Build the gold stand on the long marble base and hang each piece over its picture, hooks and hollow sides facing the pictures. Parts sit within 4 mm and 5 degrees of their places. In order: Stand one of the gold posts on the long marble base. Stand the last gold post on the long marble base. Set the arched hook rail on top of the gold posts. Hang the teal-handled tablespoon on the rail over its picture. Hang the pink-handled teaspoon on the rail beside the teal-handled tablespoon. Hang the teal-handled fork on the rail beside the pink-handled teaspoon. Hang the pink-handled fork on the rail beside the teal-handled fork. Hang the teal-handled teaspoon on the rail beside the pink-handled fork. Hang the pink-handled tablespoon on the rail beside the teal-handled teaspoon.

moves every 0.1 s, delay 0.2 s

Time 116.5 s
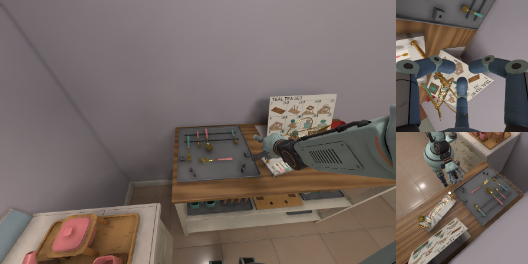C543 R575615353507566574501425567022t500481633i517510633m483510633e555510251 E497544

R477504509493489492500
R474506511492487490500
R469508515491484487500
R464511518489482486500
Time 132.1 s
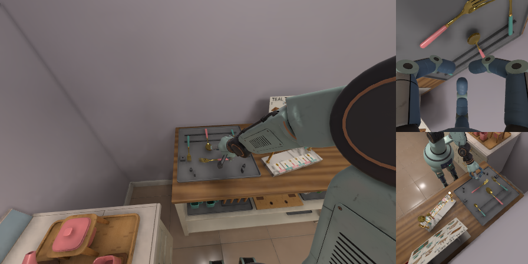C543 R529634360486582556449446567023t500481633i517510633m483510632e549516270 E497544

R487505507498493494500
R488505507498493494500
R486506508497492493500
R478509514495488490500
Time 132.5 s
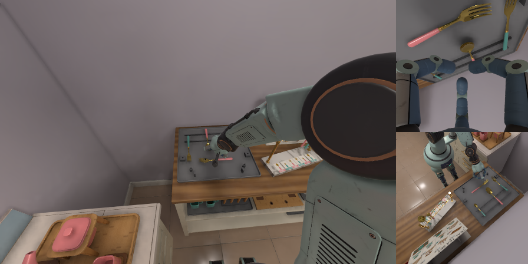C543 R523636363489585552437454562023t500481633i517510633m483510632e546518275 E497544

R469514520493482486500
R463517525491479484500
R463518527490479485500
R463519529489478488500
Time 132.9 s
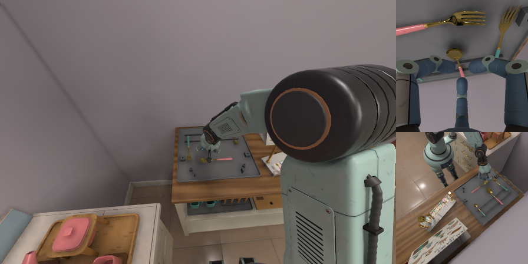C543 R512642370495591542417473548023t500481633i517510633m483510632e540524284 E497544

R463520530489477490500
R463522533489476492500
R464522533490476495500
R473517526493481498500
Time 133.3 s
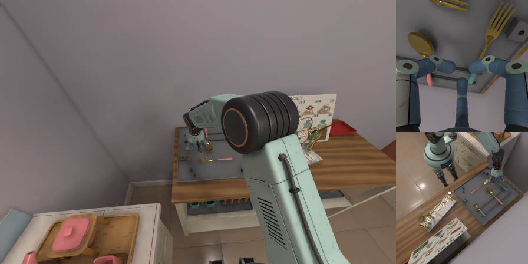C543 R495650382501597525402496519023t500481633i517510633m483510632e528540299 E497544

R482511518496486500500
R491505509498493500500
R497501503500498500500
hold
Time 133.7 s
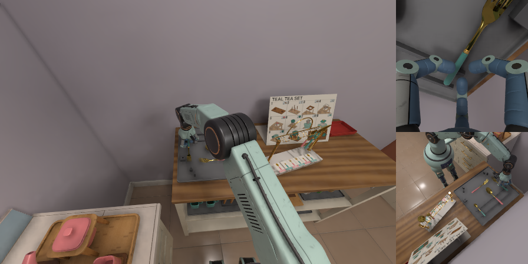C543 R485657392500599514400500494023t500481633i517510633m483510632e521561311 E497544

hold
hold
hold
R501504500
R501509500
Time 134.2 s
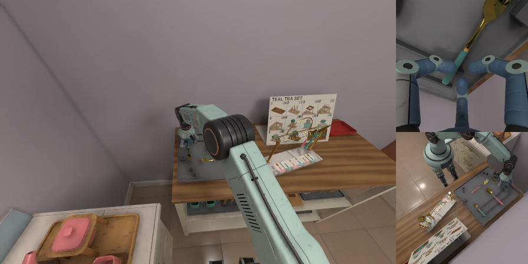C543 R484657392499599515400500493023t500481633i517510633m483510632e520562311 E497544

R501513500
R500514499
R500512499
R500508500
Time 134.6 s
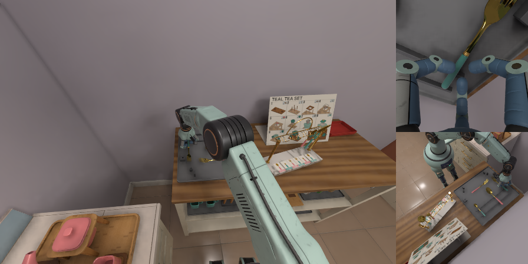C543 R484661392499599515400500493023t500481633i517510633m483510632e520564312 E497544

R500504501
hold
hold
Rt500505500i496497500m504497500
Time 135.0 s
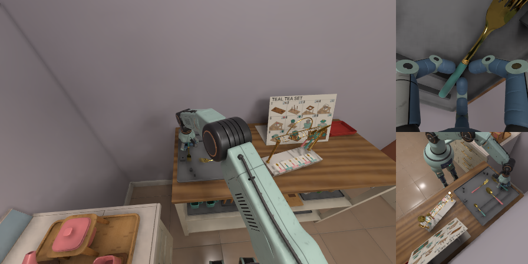C543 R484665392499599515400500493023t500481633i517510633m483510632e520566313 E497544

hold
Rt500505500i496497500m504498500
Rt500499500i495498500m505497500
Ri500500499
Ri501500500m505497500
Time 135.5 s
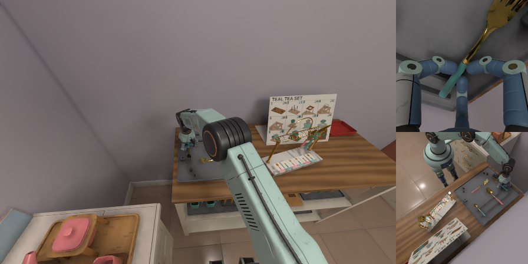C543 R484665392499599515400500493016t500484633i514508633m486509633e520566313 E497544

Rm505497500
Rm505496499
Rm505496499
Rm505496499
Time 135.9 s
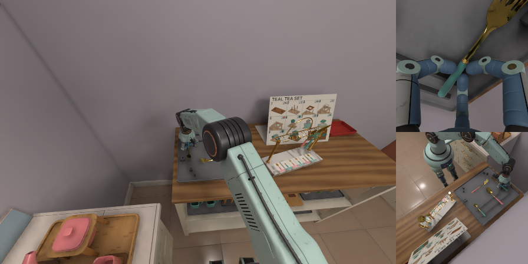C543 R484664392499599515400500493014t500482633i513507633m490507634e520566313 E497544

Rt500503498i497498498m503497497
Rt500505497i494497496m505496495
R500500500t500507496i492496495m506495493
R500496500
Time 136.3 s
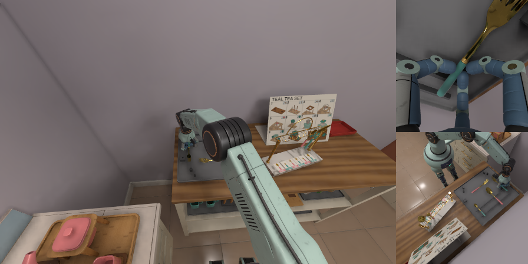C543 R484664392499599515400500493011t500482633i513507633m494505634e520566313 E497544

R500491500
R500485500t500506497
R500481500
R500484499
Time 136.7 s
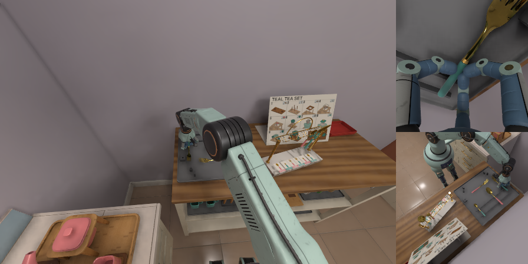C543 R485663392499599515400500493006t500483632i509506630m496505631e520565312 E497544

R500489500
hold
R500499500
hold
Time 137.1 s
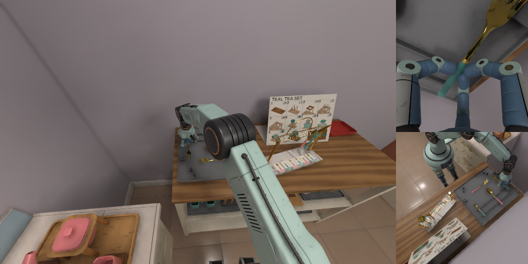C543 R484656392499599515400500493006t500484632i509506630m496505631e521561311 E497544

hold
R508495494502505501500
R518489487504511502500
R528481479506516504500
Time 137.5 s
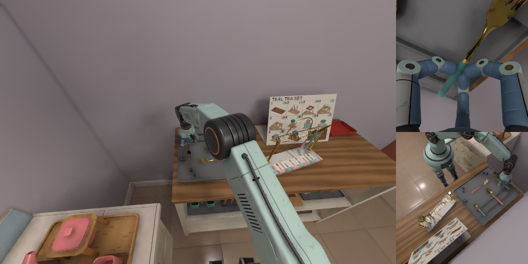C543 R485656392499599515400500493006t500484632i509506630m496505631e521561311 E497544

R536478474508520505500
R540476471510522506500
R540477471510522508500
R541478471510521510500
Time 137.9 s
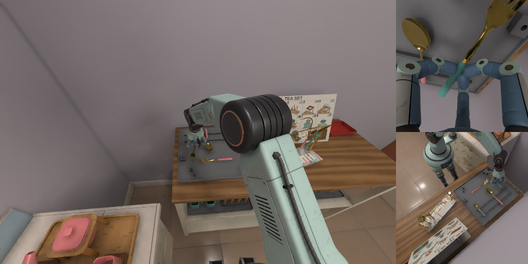C543 R498648383498596526402492520006t500484632i509506630m496505631e528543302 E497544

R542479472511521511500
R541480473510521512500
R541481474510521514500
R539482476509521515500
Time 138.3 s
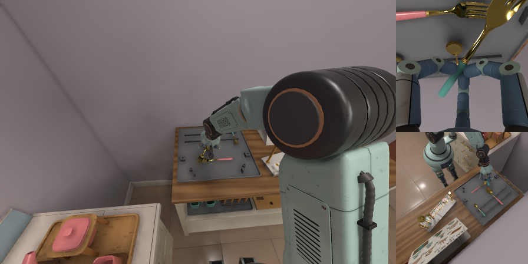C543 R516638371494590544416471547006t500484632i509506630m496505631e540525285 E497544

R538483479508520516500
R538485481508519517500
R538486482508519517500
R538487483507519518500
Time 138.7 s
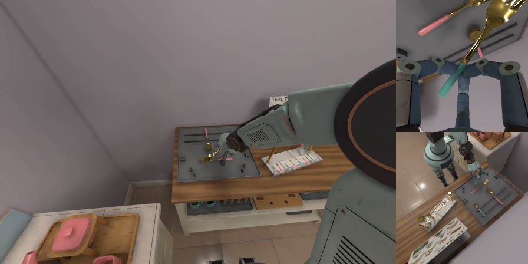C543 R533630361489580559444446563006t500484632i509506630m496505631e549515269 E497544

R538488484506518519500
R538489486505518519500
R539490487505518519500
R539492489505518520500
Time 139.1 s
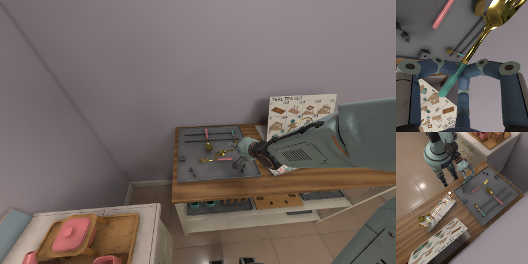C543 R550624354485570570481428567006t500484632i509506630m496505631e554511259 E497544

R540493490504517521500
R541494492504516522500
R542496494504516522500
R543498496504515522500
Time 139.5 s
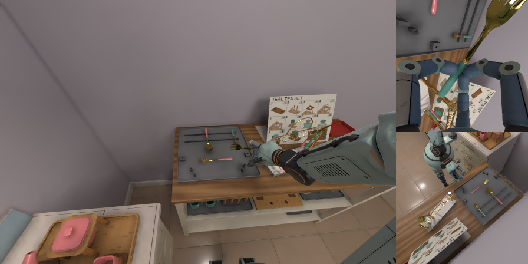C543 R567620349484560578522425562006t500484632i509506630m496505631e557511255 E497544

R544499497504514523500
R545501500504513524500
R546504503504511524500
R548507506505509525500
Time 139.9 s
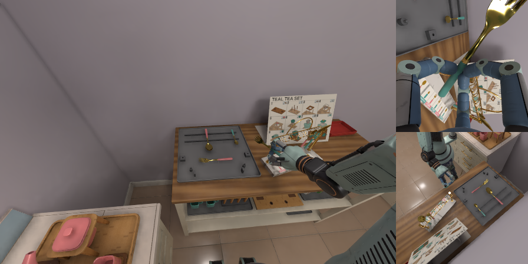C543 R586619348483550585559436549006t500484632i509506630m496505631e565513261 E497544

R549509508506508525500
R549512511507506524500
R550515514508505524500
R549518517509503523500
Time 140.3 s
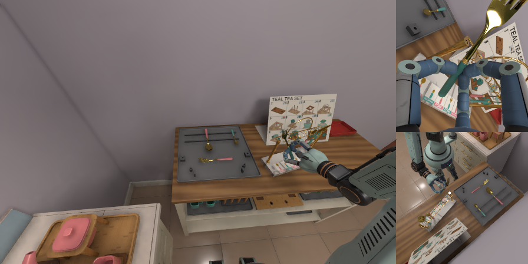C543 R607621351477536591585462536006t500484632i509506630m496505631e583521271 E497544

R546519520510502520500
R545521522511501518500
R541521522511499516500
R531517517508499512500
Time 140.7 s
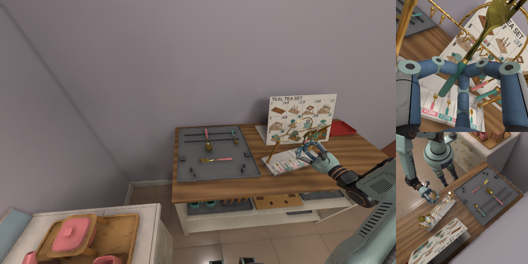C543 R628629360472515595595488530006t500484632i509506630m496505631e606540281 E497544

R519511512505500507500
R508505507503501503500
hold
hold
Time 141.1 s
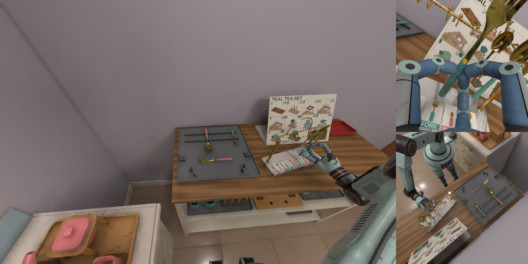C543 R640635366468500595595500532006t500484632i509506630m496505631e619560286 E497544

hold
R499499504500499499500
R498498508500497500500
R497497512500496500500
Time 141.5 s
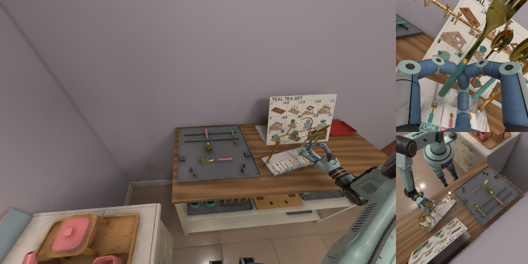C543 R640635366469499595595500531006t500484632i509506630m496505631e620561287 E497544

R497498514500496500500
R496500514
R496503512
R498506508
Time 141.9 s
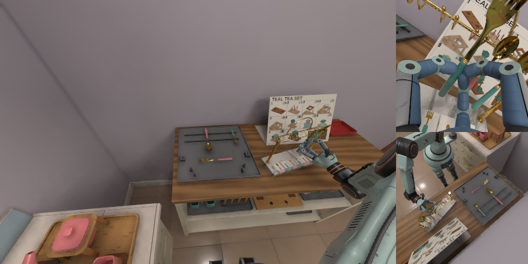C543 R639634372464499593593500536006t500484632i509506630m496505631e619563289 E497544

R499509504
R499511502
R499511501
R500509500
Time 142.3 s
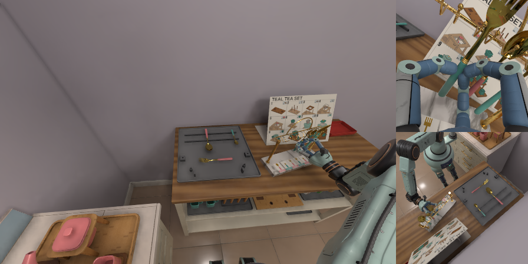C543 R638637375464499593593500536006t500484632i509506630m496505631e619566291 E497544

R500506500
hold
hold
hold
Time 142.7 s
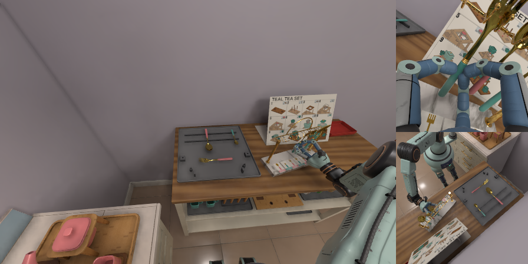C543 R638640375464499593593500536006t500484632i509506630m496505631e619569292 E497544

hold
Rt500503499i498498499m502497498
Rt500500499i499500500m501500500
Rt500498500i502501500m498501500
Rt500497500i503502500m497501500
hold
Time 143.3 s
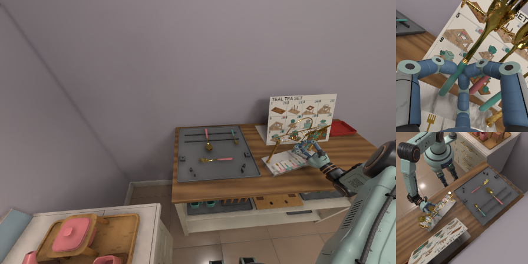C543 R638640375464499593593500536007t500483632i509506631m496506632e619569292 E497544

Rt500499500i502501500m496502500
Rt500502500i502501501m493503501
Ri502500502m493502501
Ri502500502
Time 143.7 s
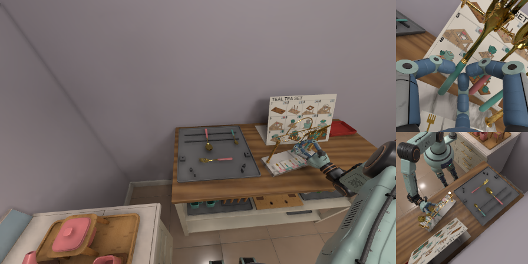C543 R638640375464499593593500536013t500481632i512508631m492507631e619569292 E497544

Ri502500501
hold
hold
R503500493
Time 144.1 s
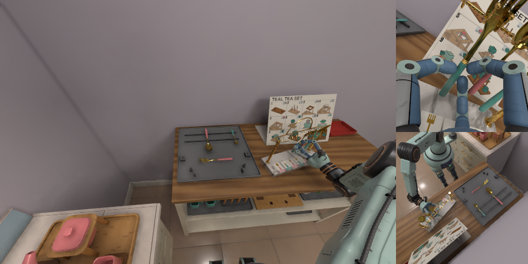C543 R638640375464499593593500536017t500483632i514508632m486509632e619569292 E497544

R505500484t500498500i503502500m497501500
R501500476497503499500
R494499472493506497500i502501500
R479497472488510493500
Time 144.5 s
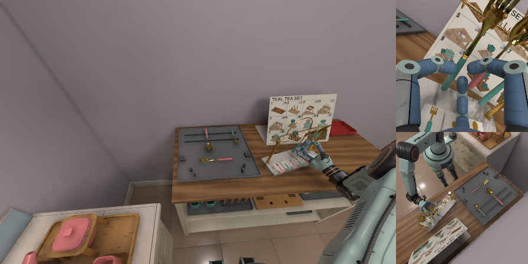C543 R639641371465500594594500535019t500482632i515509632m485509632e620568290 E497544

R467497474483513489500
R460497476480511485500
R458498478480507483500
R458500480481503481500
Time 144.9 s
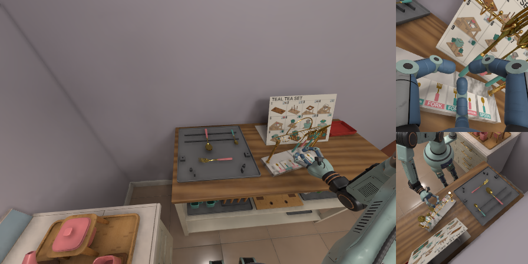C543 R629640359482522596598493520022t500481632i517510632m483510633e612550285 E497544

R458501482481500479500
R459501485481496479500
R459502488482493480500
R459503491482490481500
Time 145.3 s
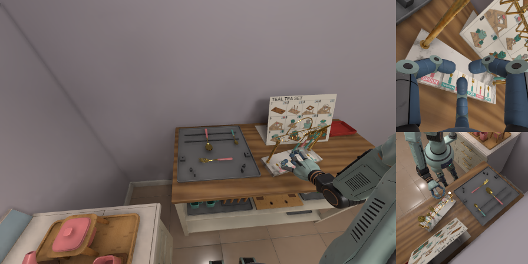C543 R611641349497551586593469521022t500481632i517510632m483510633e591529280 E497544

R458504494482488481500
R458504497483486482500
R458506500484485484500
R459507503484484485500
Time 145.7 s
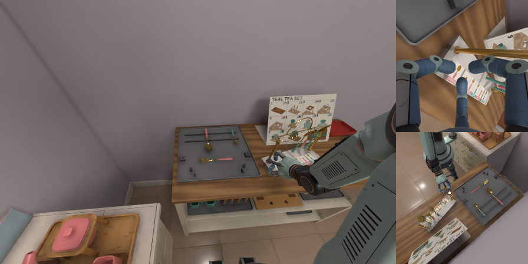C543 R593643345504572570575452545022t500481632i517510632m483510633e572519275 E497544

R460508505484484487500
R469506505487487491500
R480504504492491495500
R486504504494494497500
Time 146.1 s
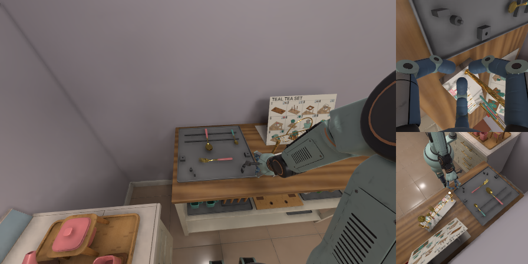C543 R577646345507584554553451569022t500481632i517510632m483510633e561517273 E497544

R486504504494494497500
R484504504494494497500
R484505504495494497500
R481506507493492496500
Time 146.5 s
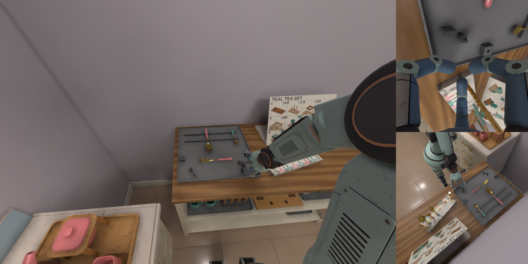C543 R569648347507589544540457581022t500481632i517510632m483510633e558518275 E497544

R476507511490490495500
R471509513489489495500
R466511517487487496500
R460513522484485497500
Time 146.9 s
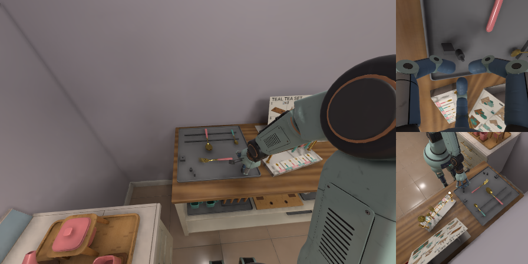C543 R560651351508594534526465590022t500481632i517510632m483510633e555520279 E497544

R456515527483485499500
R457516530483485502500
R464514527486488503500
R475510520491492503500
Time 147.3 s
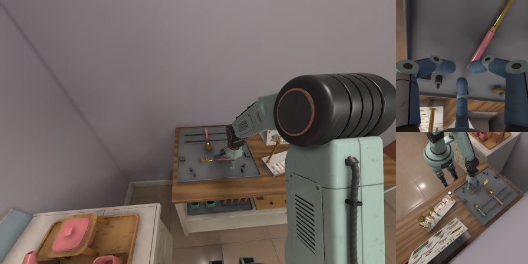C543 R542656360506599512504488599022t500481632i517510632m483510633e548529292 E497544

R486505511496495502500
R496501504499498501500
R500500501
hold
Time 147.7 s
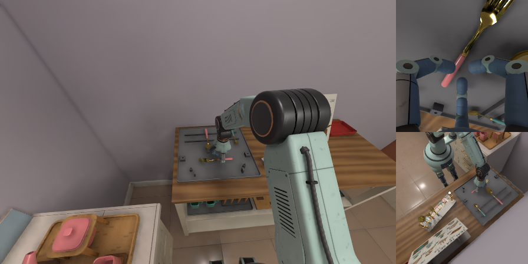C543 R532660367503600500493500600022t500481632i517510632m483510633e543540303 E497544

hold
hold
R501504500
R501508499
R501512500
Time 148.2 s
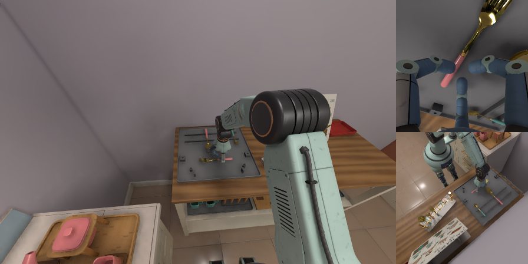C543 R532660367502600500493500600022t500481632i517510632m483510633e543540303 E497544

R501513500500501499500
R501511500
R500506500
R500503500
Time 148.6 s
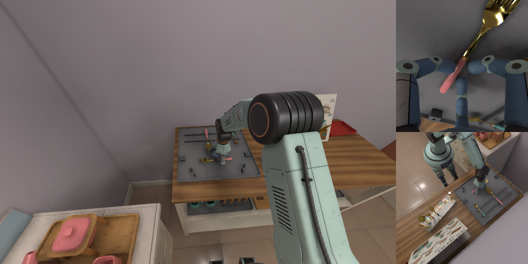C543 R533665367503600500494500600022t500481632i517510632m483510633e543543305 E497544

hold
hold
Rt500505500i496498500m504498500
hold
Rt500505500m504497500
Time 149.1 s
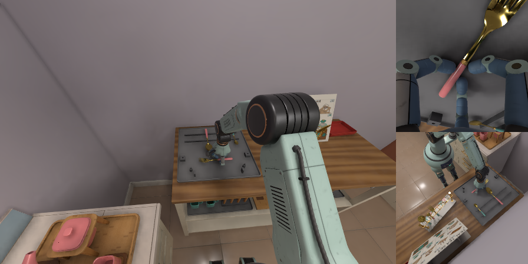C543 R533667367503600500494500600022t500481632i517510632m483510633e543544306 E497544

Rt500499500i496498501m504497500
Ri496498501m504497500
Ri496497500m505497499
Ri496497500m505497500
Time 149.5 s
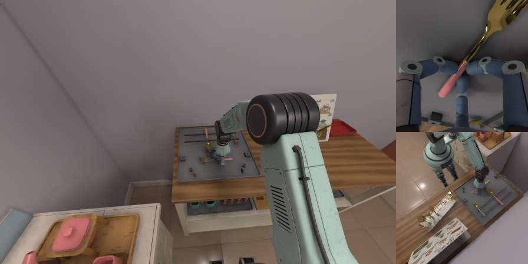C543 R533667367503600500494500600014t500484633i513508633m487508633e543544306 E497544

Ri495497500m505497500
Rm504497500
Ri495497500m505496500
Ri497498499m502498499
